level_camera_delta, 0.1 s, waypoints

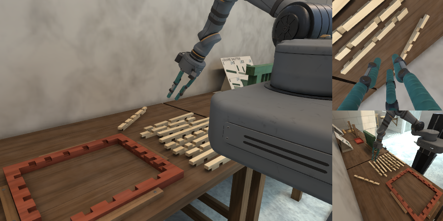R 35 244 997, -45 85 28, -67 -11 -74, 31. Base. Camera 397, 0 31 95, 100 -1 0

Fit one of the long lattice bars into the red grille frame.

R510510470471493512500 B500499500
